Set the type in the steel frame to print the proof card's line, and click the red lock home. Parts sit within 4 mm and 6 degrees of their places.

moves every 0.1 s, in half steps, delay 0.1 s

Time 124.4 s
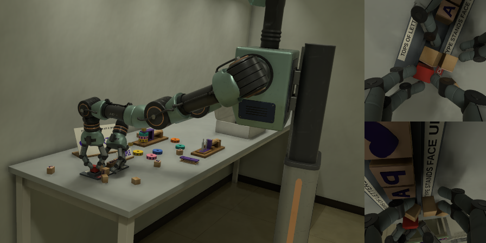C513 R434638630484582444590489458035t500475644i512527647m488527647e519572650 L422631619506599512598496479013t500516645i512479646m488492642e485565572

R513522493 L496484499t500489496
R511514496 L496482499
R507510497 L498482500
R508506499t500478502 L500484500
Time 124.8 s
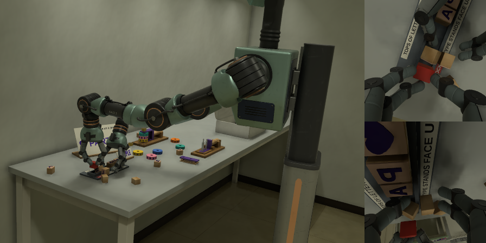C513 R435637629486582444590487458043t500467646i512527647m488527647e520573650 L421627619506599512598496479013t500516645i512479646m488492643e486566572

R506500501t500482502 L500484500
R504494501t500486501 L500486500
R500484502t500489501 L500490500
R500472502t500493500 L502494500
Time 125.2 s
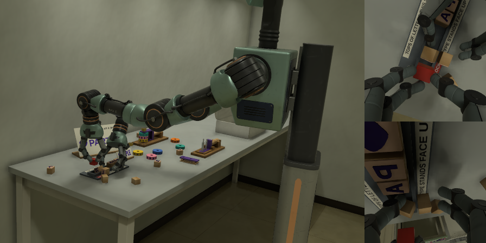C513 R436635629488582444590485459049t500461648i512527647m488527647e520574649 L421624619507599512598496479013t500516645i512479646m488492643e486566572

R501466504t500496500
R502468502t500500499
R506482499t500511498
Rt500514498 L504498499
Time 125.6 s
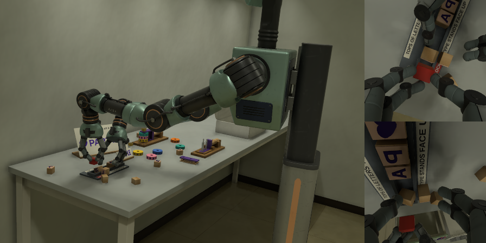C513 R435630630488582444590484458050t500460648i512527647m488527647e521575649 L421624619507599512598496479013t500516645i512479646m488492643e486567572

R504498499t500512498
hold
hold
hold
hold
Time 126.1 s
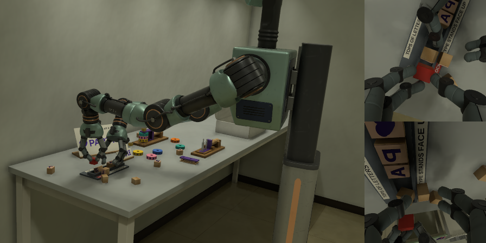C513 R435630630488582444590484458039t500471646i512527647m488527647e521575649 L421624619507599512598496479013t500516645i512479646m488492643e486567572

R502498500
hold
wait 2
R504492499
R504480499 L502498498
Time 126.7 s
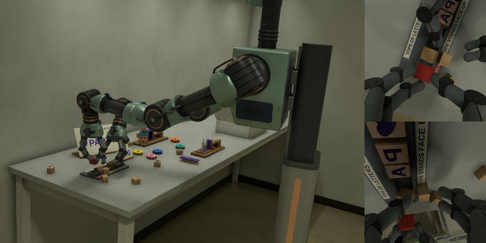C513 R435629630488582444590484458038t500471646i512527647m488527647e521574649 L421624619507599512598496479013t500516645i512479646m488492643e486567572

R504462501 L501498496
R503446507500504500500 L501498494
R506444523502508500500 L497498486500500502500
R512454543504514497500 L496498476
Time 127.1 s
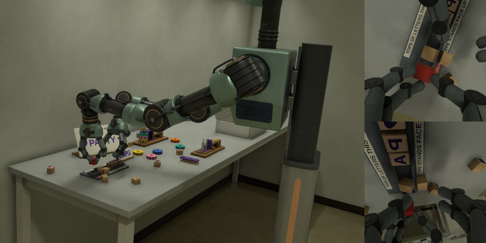C513 R436620632486582445588485456038t500471646i512527647m488527647e522576648 L420624618506599512598496479013t500516645i512479646m488492643e486567571

R519472570507522497500 L492498467500500502500
R527488593511528496500 L489498463499500504500
R543496612513534495500 L489498461t500490497i500519494
R558494625517540495500 L488498459501502504500
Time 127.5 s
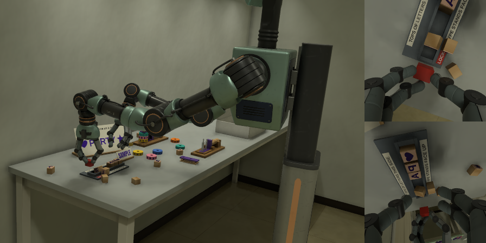C513 R441616651479586454577486438038t500472646i512527647m488527647e528582655 L417624611504599512598498479013t500516645i512479646m488492643e486570568

R572490625519544494500 L490498459
R580486613522542496500 L491500463501500504500
R589484603522540496500 L489506465t500490497i500515495m500499501
R594484590522540498500 L493512473t500491497i500514495m500498501
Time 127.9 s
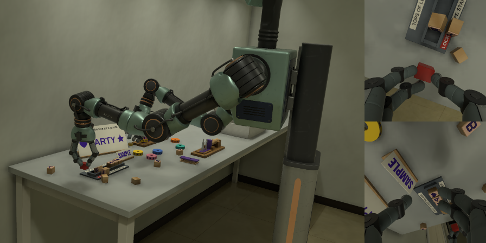C513 R458614677470592476554495416038t500472646i512527647m488527647e543592665 L415625603502599512598501479014t500517646i512480647m488492643e486574563

R599482575524538500500 L495516483t500492497i500513495
R605480560524534500500 L500524492500500502500i500512496m500497501
R608474545523532502500 L501528496t500493498
R604472531523530504500 L502528498t500494498i500511496
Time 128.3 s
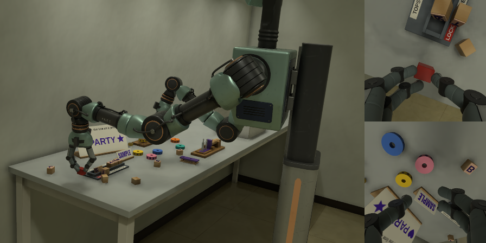C513 R479610691466594501529511405038t500472646i512527647m488527647e563598672 L414630601501599512598501479015t500517646i512480647m488490644e486575561

R590474516519524505500 L502526498i500513495
R578476506517520505500 L502526498i500513496
R559480499513514504500 L502522498
R540484497509510502500 L502514498t500491497i500513496m500501500
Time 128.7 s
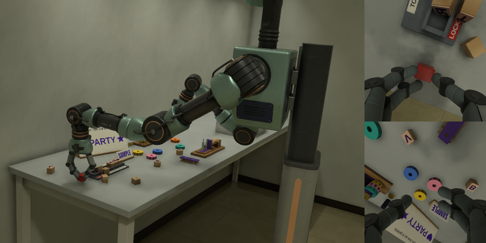C513 R496605693464592518514524404038t500472646i512527647m488527647e579600675 L414635600501599512598501479016t500518646i512481646m488489644e486574561

R524490496 L502508498
R512496498502502502500 Lt500490496i500514495
L502500500t500490497
R502498500 Lt500491497i500512496
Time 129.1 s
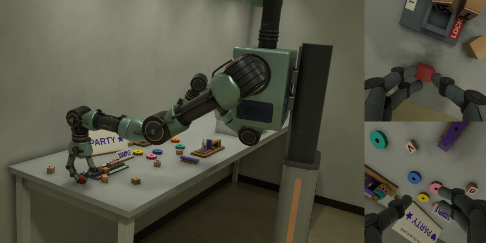C513 R499604693464591521511527404038t500472646i512527647m488527647e582600676 L414637600501599512598501479015t500518646i512480646m488490644e486575561

hold
Lt500492497
Lt500494498i500509497
Lt500498499i500503499
L502500498t500501500i500499500m500499500
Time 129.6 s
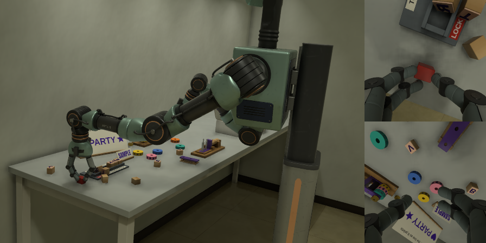C513 R499604693464591521512527404038t500472646i512527647m488527647e582600676 L414637601501599512598501479016t500518646i512480647m488490644e486575561

Lt500502500i500498500m500497500
L502498498t500503500i500497500m500496500
Lt500504500i500496500m500495500
L502496498t500509500i500492500m500488502
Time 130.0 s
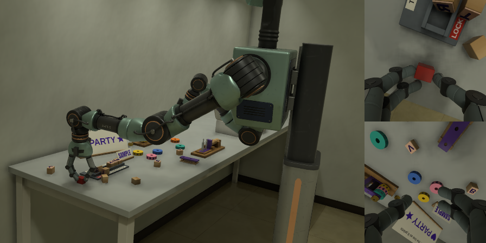C513 R499604693464591521512527404038t500472646i512527647m488527647e582600676 L414637600501599512598501479023t500521646i512476647m488486644e486574561

L502492500i500495500m500488502
L502488500i500499500m500490502
L502478500i500501500
L502470498t500500499m500497500
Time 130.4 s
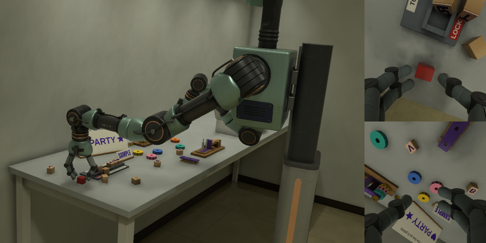C513 R499604693464591521512527404038t500472646i512527647m488527647e582600676 L414635601501599512598502479038t500529646i512473647m488475647e486575561

L502466498
L504466497
L504478499
hold
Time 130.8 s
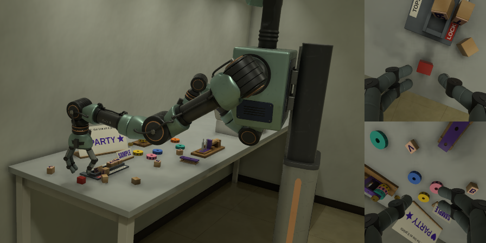C513 R499604693464591521512527404038t500472646i512527647m488527647e582600676 L414629600501599512598502479038t500528645i512473647m488473646e486575561

L502498498
hold
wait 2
R502494498 L502494500
R502482500e496484499 L502482500e496478503
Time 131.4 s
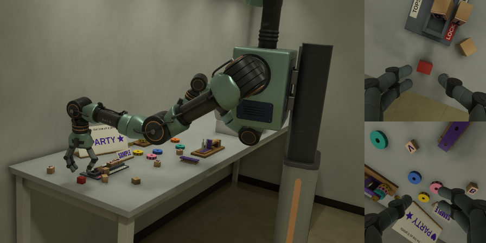C513 R499604693464591521512527404038t500472646i512527647m488527647e582600676 L414629600501599512598501479038t500528645i512473647m488473646e486575561

R502466500e498468498 L502466500e496462501
R502454500e496456501 L502452498e496452501
R504446497e491456504 L504446497e496452501
R502446498e491456504 L502446498e496452501
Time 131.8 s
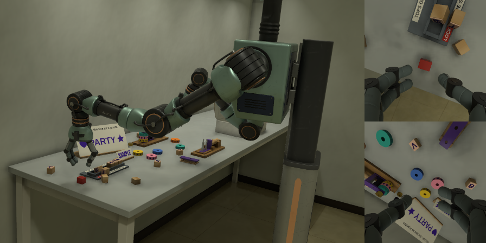C513 R499595693464591521512527404038t500472646i512527647m488527647e582592676 L414620600501599512598501479038t500528645i512473647m488473646e486566561

R502454498e494458499 L502454498e496452501
R502458500e498458498 L502458498e496454501
R502458500e498458498 L502458498e496454501
R502456500e498458498 L502458500e496454503
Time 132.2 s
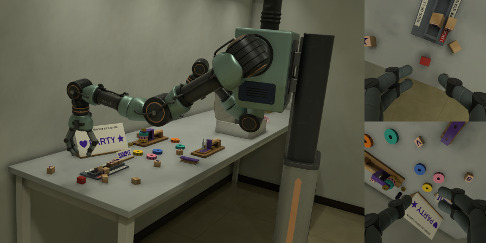C513 R499585693464591521512527404038t500472646i512527647m488527647e581583677 L414610600501599512598501479038t500528645i512473647m488473646e486557561

R502460498e497460496 L504460499e496454503
R502466498e503460493 L504466499e498454500
R502482498e503474493 L502480498e498468500
hold
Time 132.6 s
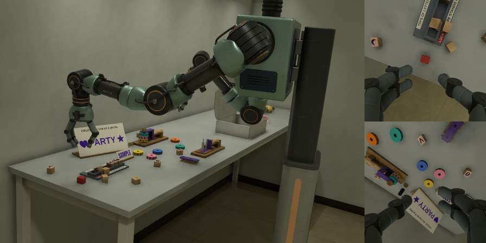C513 R499579693464591521512527404038t500472646i512527647m488527647e582575676 L414604601501599512598501479038t500528645i512473647m488473646e486549561

hold
hold
R502496500
hold
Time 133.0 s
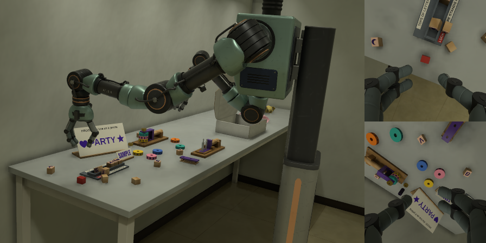C513 R499579693464591521512526404038t500472646i512527647m488527647e582575676 L413604601501599512598501479038t500528645i512473647m488473646e486549561

L502500491500494498500
L503504481498484498500
L501516453495458497500
L499532419493428493500
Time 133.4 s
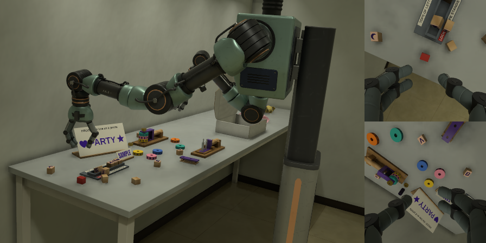C513 R499579693464591521512527404038t500472646i512527647m488527647e582575676 L413606596501599511600500494038t500528645i512473647m488473646e487551559

L497546385491408494500
L497552364489400496500
L498552368489402496500
L499546384491406498500
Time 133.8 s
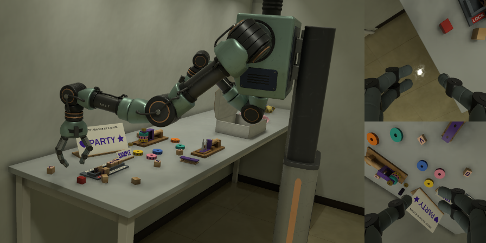C513 R499579693464591521512527404038t500472646i512527647m488527647e582575676 L412616570500600504581498559038t500528645i512473647m488473646e489559545

L498532415494424499500
L501516453496454501500
L501504482498478500500
L503502493498492500500
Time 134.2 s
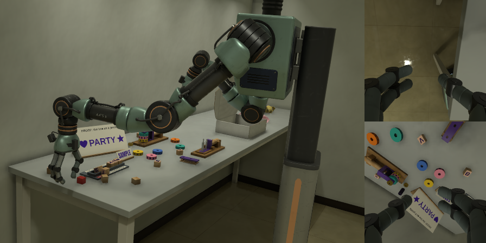C513 R499579693464591521512527404038t500472646i512527647m488527647e582575676 L412621558500600501552500585038t500528645i512473647m488473646e489560538

hold
L502498500
hold
B500496493
B499486479
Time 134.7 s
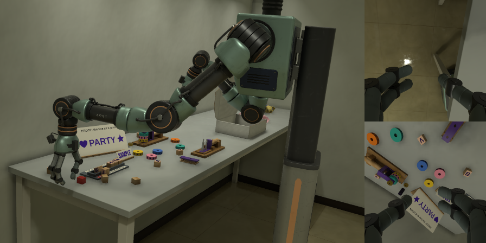C513 R499579693464591521512527404038t500472646i512527647m488527647e583575676 L412622558500600500552500586038t500528645i512473647m488473646e489560539

B498473461
B497464447
B497459438
B496459439
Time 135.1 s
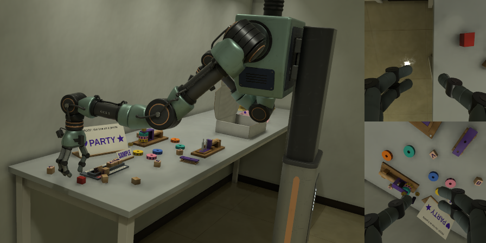C513 R518579713467591525500527404038t500472646i512527647m488527647e603575688 L415622589500600500562500578038t500528645i512473647m488473646e490560565

B497463445
L500498492 B498474461
B499486477
hold
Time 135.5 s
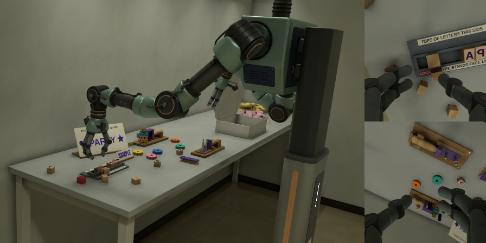C513 R545579734470591529486526405038t500472646i512527647m488527647e620575694 L425621627500600499573501569038t500528645i512473647m488473646e494560587

hold
hold
hold
hold
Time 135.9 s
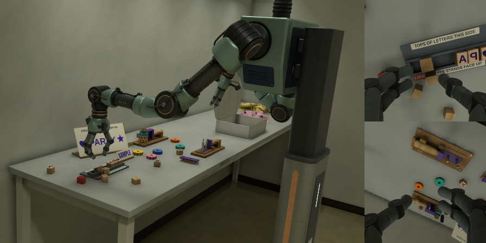C513 R543579732471591530486527405038t500472646i512527647m488527647e620575694 L424622626500600500573500569038t500528645i512473647m488473646e494560587

hold
hold
hold
hold
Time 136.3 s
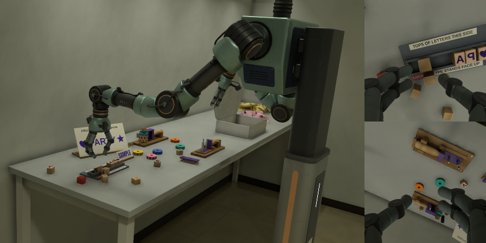C513 R544579734470591530486527405038t500472646i512527647m488527647e620575694 L425621627500600500573500568038t500528645i512473647m488473646e494560587

L502500498
L502502500
L500510500
L500518500
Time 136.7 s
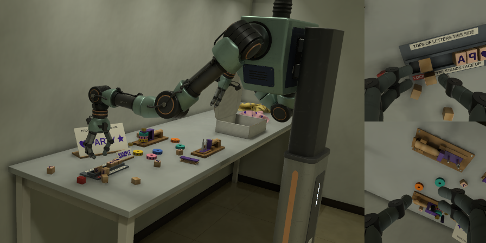C513 R544579733471591530486527405038t500472646i512527647m488527647e620575694 L424622626500600500573500569038t500528645i512473647m488473646e494560587

L500526500
L500530500
L500532500
L500532500
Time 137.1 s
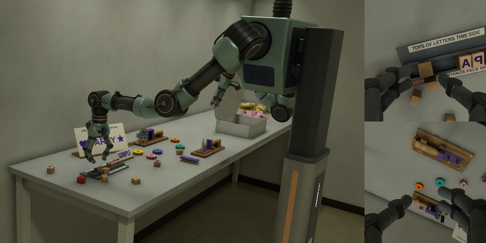C513 R544579733471591530486527405038t500472646i512527647m488527647e620575694 L424629627500600500573500569038t500528645i512473647m488473646e493559588

L502526500
L502518500t500497500i500505500m500504500
L502512500t500489500i500512500m500511500
L502508498m500511500
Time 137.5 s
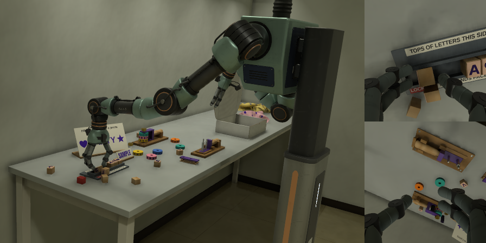C513 R544579733471591530486527405038t500472646i512527647m488527647e620575694 L424634627500600500573500569035t500527645i512475647m488475646e492558590

L502504498t500498500i500503499m500502500
L502502498t500497499i500503499m500502499
Lt500493497i500505498m500505498
Lm500505498
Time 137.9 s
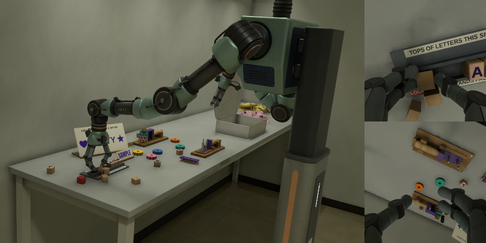C513 R544579733471591530486527405038t500472646i512527647m488527647e620575694 L424635627500600500573500569022t500521645i512482646m488481646e492557590

Lm500505499
Lt500495499m500506499
hold
L502494498
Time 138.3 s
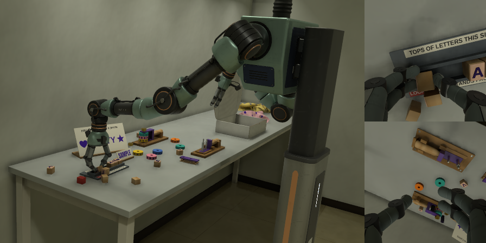C513 R544579733471591530486527405038t500472646i512527647m488527647e620575694 L424635627500600500573500568020t500519645i512484646m488481646e492557590

L502488498
L502474498
L504460499t500494498m500508497
L505454495502502502500
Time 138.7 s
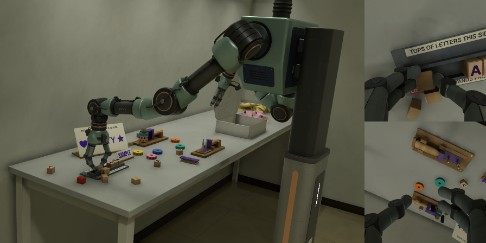C513 R544579733471591530486527405038t500472646i512527647m488527647e620575694 L424632627500600500573500569019t500519645i512485645m488481647e493559588

L506456487503502504500
L511468470505504507500
L519482452510508512500
L528494434515510517500
